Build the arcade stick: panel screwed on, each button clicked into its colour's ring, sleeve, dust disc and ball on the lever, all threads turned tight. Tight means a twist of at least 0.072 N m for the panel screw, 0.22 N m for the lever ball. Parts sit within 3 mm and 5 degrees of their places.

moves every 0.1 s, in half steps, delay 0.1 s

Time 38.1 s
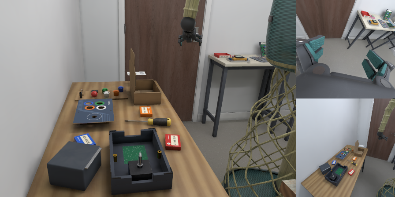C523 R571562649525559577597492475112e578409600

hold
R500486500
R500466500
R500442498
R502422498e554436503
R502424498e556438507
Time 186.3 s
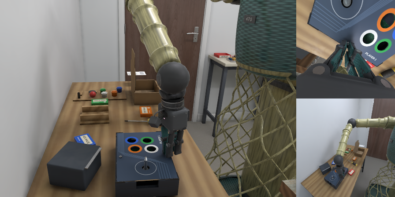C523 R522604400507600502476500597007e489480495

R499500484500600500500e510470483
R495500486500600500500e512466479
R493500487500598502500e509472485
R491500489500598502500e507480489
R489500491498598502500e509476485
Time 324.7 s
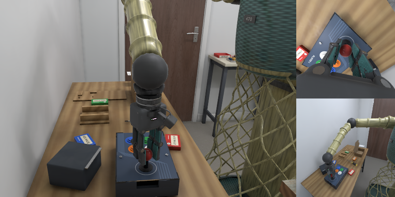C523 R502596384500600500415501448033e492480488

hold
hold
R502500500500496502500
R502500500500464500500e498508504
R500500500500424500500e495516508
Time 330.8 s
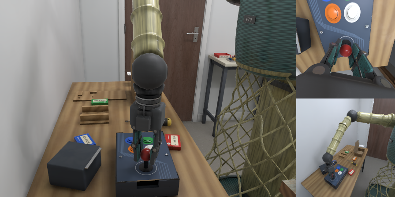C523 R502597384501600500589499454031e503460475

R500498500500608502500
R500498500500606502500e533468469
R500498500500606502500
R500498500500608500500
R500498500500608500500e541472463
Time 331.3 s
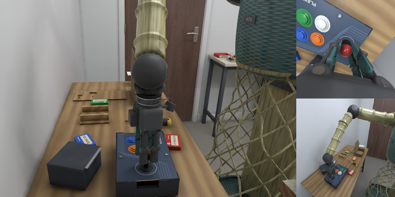C523 R502597384500600499509499400031e512451466

R500498500502608502500
R498498502502604502500e530482474
R498498502500596502500e509494493
R498498502500584500500e500498502
R498498502500554500500
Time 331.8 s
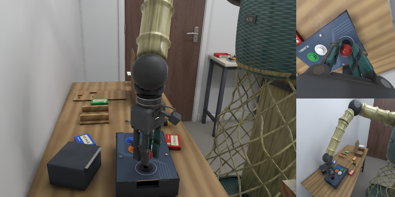C523 R502597384500600500424500435031e518448461

hold
hold
hold
R498498502500500500510
R498498502500500500509
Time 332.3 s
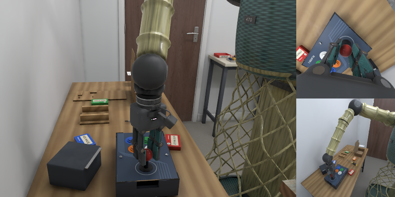C523 R502597384500600500415500448031e519448461

R500498500
hold
R502500500500472500500
R502500500500428500500e470516526
R500500500500396500500
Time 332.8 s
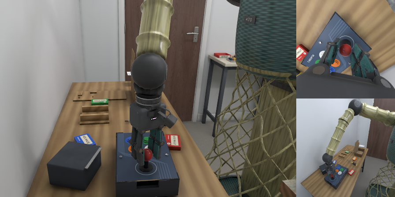C523 R502596384500600500423500436040e516449463

R498500502500386500500e455532538
R500502500500384500500
R500500500500384500500e459536539
R502500500502386500500
R500500500502388500500e469534531
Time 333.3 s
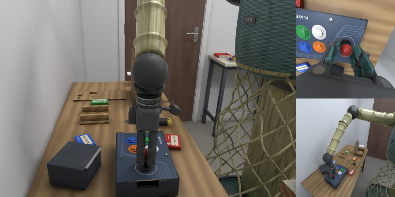C523 R502596384500600500519500402040e505457473

R500500498500390500500e467538535
R502500500500390498500e465546537
R500500500500392500500
R500502500500392500500e482530521
R502500500502394500500e484530519
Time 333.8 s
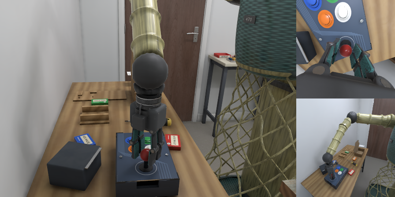C523 R502596384500600500594500465041e498467481

R502500500502396500500
R500500500500396500500e486524519
R502500500500394498500
R500500500500394500500e489524515
R500500500500396500500
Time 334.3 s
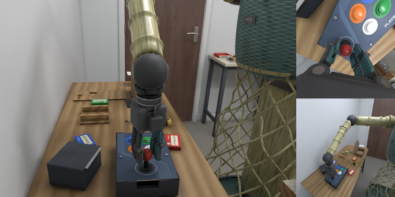C523 R502596384500600500581500559041e494474485

R502502500500396500500e491522513
R500498500500394500500
R500500500502394500500e493522511
R500500500502396500500
R500502500500396500500e495514508
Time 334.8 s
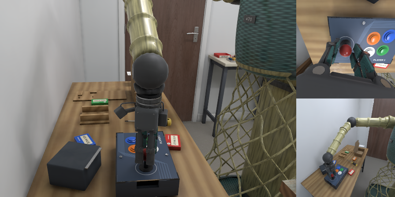C523 R502596384500600500496500600041e492479488

R502500498500394500500e495514510
R502500500500394500500
R500500500502394500500e495516510
R500498500502396500500
R500500500500396498500e497512506
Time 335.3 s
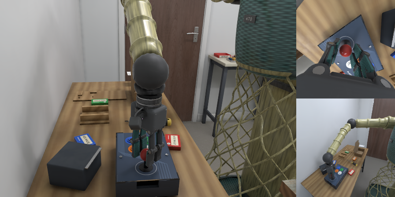C523 R502596384500600500414500552040e491482490

R500502500500426498500
R500500500500468500500
hold
hold
R502500500500500500487
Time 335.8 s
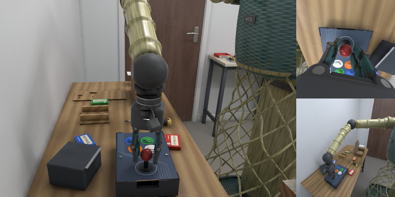C523 R502596384500600500401500511041e491483490

R500500502
hold
hold
R500500500500502500500
R500500500500532500500e500502500
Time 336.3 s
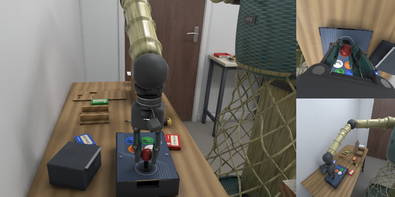C523 R502596384500600500401500511031e491483490

R500500500500572500500
R500500500500596500500e503494494
R500500500500602500500
R500500500500602500500e502490496
R500500500500602500500
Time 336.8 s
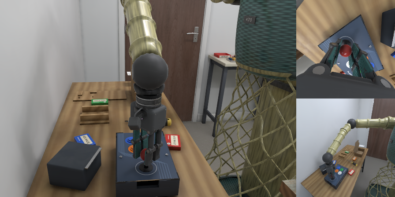C523 R502596384500600500441500580031e492481489

R500500500500602502500e505488492
R500500500500602502500
R500500500500602500500e504486494
R500500500500602500500
R500500500500602502500e507480491
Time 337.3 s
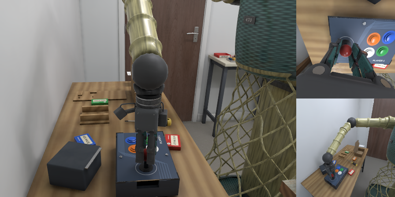C523 R502597384501600500531500595031e493477487

R500500500500602502500
R500500500498604502500e507480491
R500500500498606502500
R500500500500606502500e511476485
R500500500500606502500
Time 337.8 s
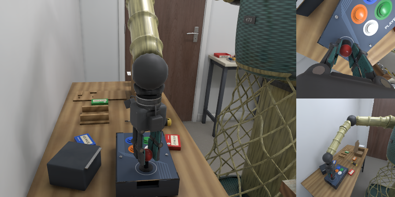C523 R502597384500600500596500528031e495472483

R500500500500608502500e513474483
R500500500500608502500
R500500500500608502500e516474481
R500500500500608502500
R500500500500608502500e520470478
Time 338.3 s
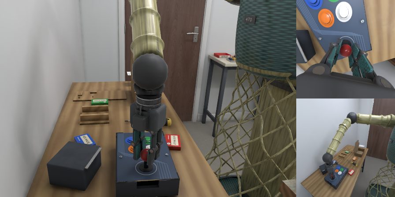C523 R502597384500600500575500434031e499465479

R500500500500606502500
R498500500500606502500e526466474
R498500500500608502500
R498500500500608500500e531468471
R498498500500608500500e531470471
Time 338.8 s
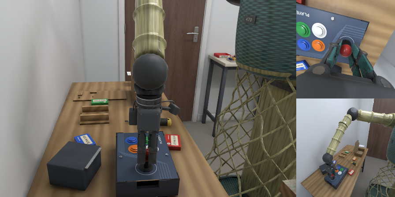C523 R502597384501600500484500401031e506457472

R498498502500608502500
R498498502500608502500e537468467
R498498502500598502500
R498498502500558502500
R498498502500520502500
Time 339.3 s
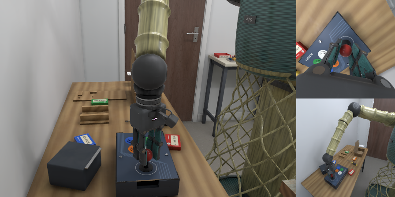C523 R502597384500600500415500447031e515450464

hold
hold
R498498502500498502510
R498498502500498500509
hold
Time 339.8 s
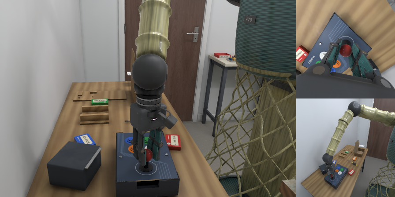C523 R502597384500600500415500448040e515450464

hold
R502500498500488502500e496504504
R502500498502448502500e465526531
R502500500502410500500
R498500502500392498500e454538542
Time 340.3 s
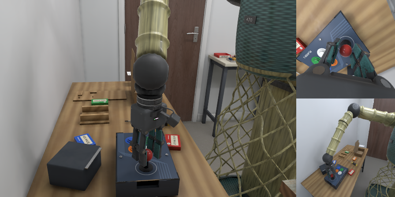C523 R502597384500600500438500421040e509454469

R500502500500388498500
R500500500500388500500e467534533
R502500498500390500500
R502500500500392500500e474534528
R500500500500394500500
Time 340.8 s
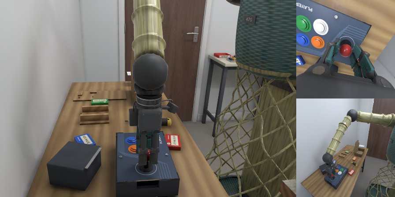C523 R502596384500600500536500407040e501463477

R500502500500394500500e480530524
R500500500502394500500
R502500500502398500500
R500498500500404500500
R500500500500404498500
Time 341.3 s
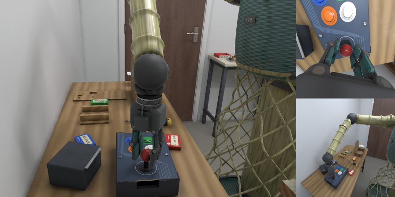C523 R502597384500600500597500476040e497469482

R500500500500400498500e489522513
R502500500500396500500e489522515
R500500500500394500500e489524515
R500500500500394500500
R500500500500394500500e493518509
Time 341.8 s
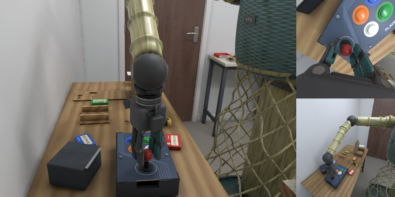C523 R502597384500600500575500566040e494474485

R502500498500394500500e493520509
R502500500502394500500e493522509
R500500500500402500500
R502502500500442500500
R500498500500480500500
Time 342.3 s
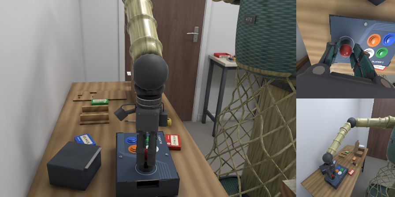C523 R502597384500600500500500600040e493478487

hold
hold
R500500500500502500488
hold
R500500500
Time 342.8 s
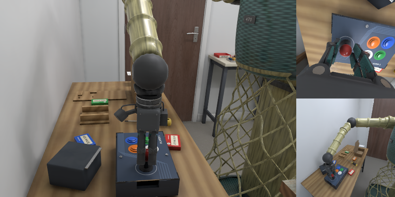C523 R502597384500600500499500600032e493478487

hold
R500500500500508500500e498506504
R500500500500544502500e500500502
R500500500500582502500
R500500500500598500500
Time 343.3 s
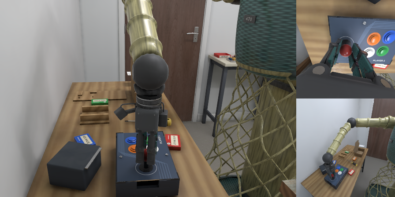C523 R502597384500600500530500595031e493478487

R500500500498602500500e507478489
R500500500500602502500e504486494
R500500500500600502500
R500500500500600502500
R500500500500600502500e511476487
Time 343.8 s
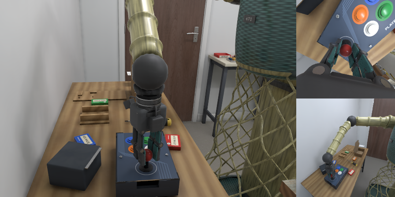C523 R502597384501600500595499532031e495473484

R500500500500600502500
R500500502500600502500e513472485
R500500502500600502500
R500500500500600502500e516474481
R500500500500600502500
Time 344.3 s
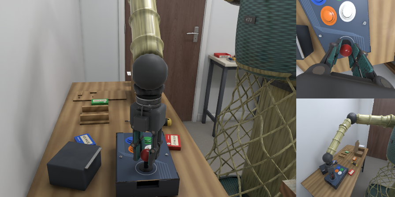C523 R502597384500600500582499442031e498466480

R500500500500600500500e518474479
R500500500500600500500
R500500502500600502500e522472476
R500500500500602502500
R500500500500602500500e526472472
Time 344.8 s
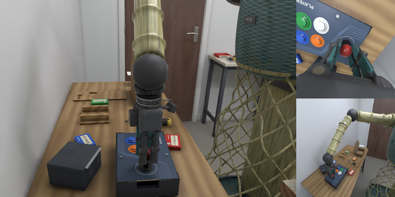C523 R502597384500600499503499400032e504459474

R500498500500602500500
R498498500500604500500e531472471
R500498502500604500500
R498498502500592500490e530476472
R500498500500558502500
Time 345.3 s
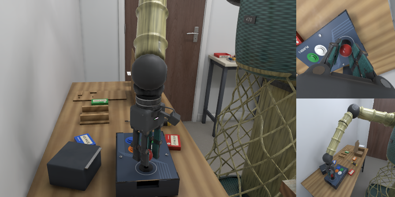C523 R502597384500600500423500436033e512452466

hold
R500498500500506500500
R498498502500504500500
R498498502500508500500
R498498502500512500500
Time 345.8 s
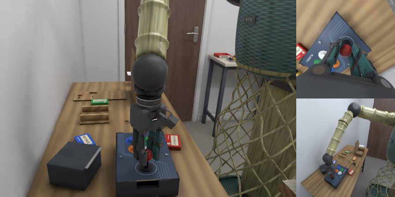C523 R502597384500600500417500444031e513451465

hold
hold
R500498502500502502510
hold
R500498500500500500500
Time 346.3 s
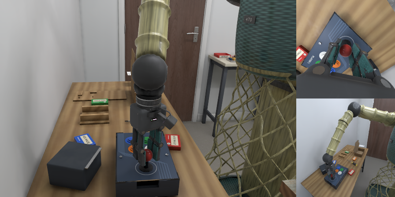C523 R502597384500600500415500448041e514450464

hold
R500500500500490500500
R500500500500450500500e478514520
R500500500502410500500
R500500500500394500500e461532537
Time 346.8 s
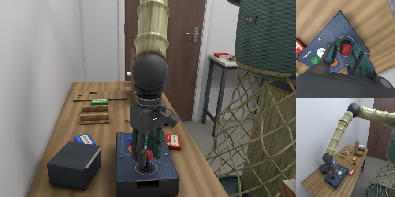C523 R502597384500600500438500422041e510453468

R502500500500392500500
R500500500500392500500e467532531
R502500500502390500500
R500500500502390500500e471534532
R500500500500390498500
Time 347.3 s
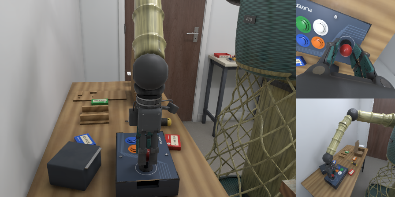C523 R502597384500600500534500406041e502462476

R498500500500392498500
R500500500500392500500e482528519
R502500498500394500500
R502502500500402500500e484526521
R500500500500438500500
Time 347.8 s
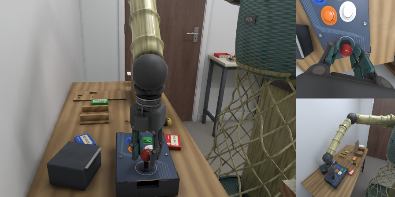C523 R502597384500600500597500476041e497469482

hold
hold
hold
hold
R500500502500500500487
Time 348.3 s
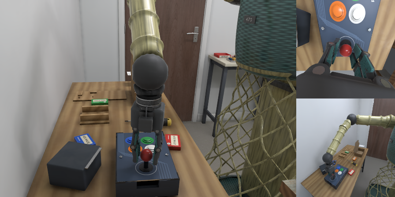C523 R502597384500600500599500486041e496470482

hold
hold
hold
hold
hold
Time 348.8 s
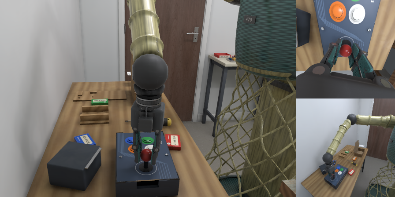C523 R502597384500600500599500486031e496470482

R500500500500508500500
R500500500500544500500e507488493
R500500500500584500500e511480487
R500500500500606502500e516476479
R500498500500610502500
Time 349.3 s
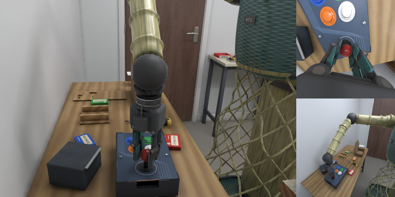C523 R502597384500600500580500440032e498467480

R500498500500610500500e520470478
R500498500500610500500
R500498502500612500500e524468474
R500498500500610500500e526470472
R500498500500610502500e528470472
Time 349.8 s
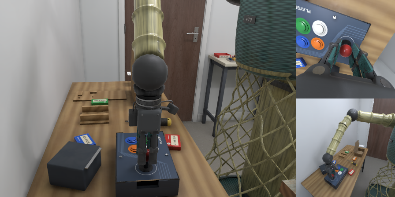C523 R502597384500600500492500400032e504459473

R500498502500610502500
R500498502500610500500
R500498502500602500490e533472471
R500496500500566500500
hold
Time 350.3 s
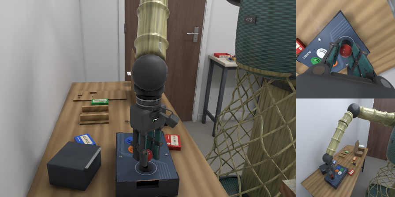C523 R502597384500600500419500441031e512452466

hold
R500496502500504500500
R500496502500510500500
R500496500500514500500
hold
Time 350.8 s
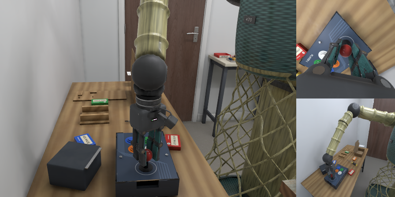C523 R502597384500600500417500445030e513452466

hold
R500498500500506500521
hold
hold
hold
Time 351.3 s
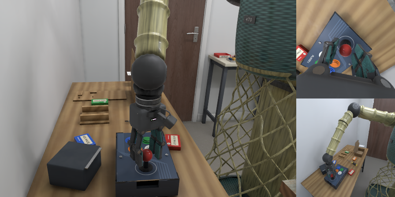C523 R502597384500600500415500447051e513451465

R502496500
R502474502
R503448506500500500529
R508428523e502436528
R514420543e503420540
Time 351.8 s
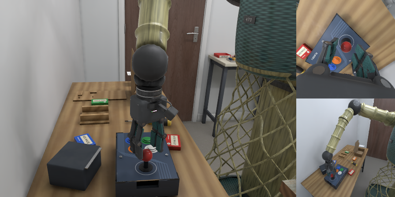C523 R503587386500600500415500447067e514442468

R517420558e504412549
R522426566e506414553
R524430568e507418555
R524434568e511424555
R519444556e510440547
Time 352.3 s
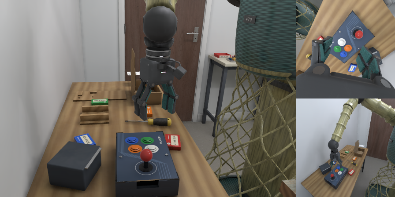C523 R509568403500600499415499447081e516419482

R515458541e505458537
R508478523e500480520
Re499496506
hold
hold
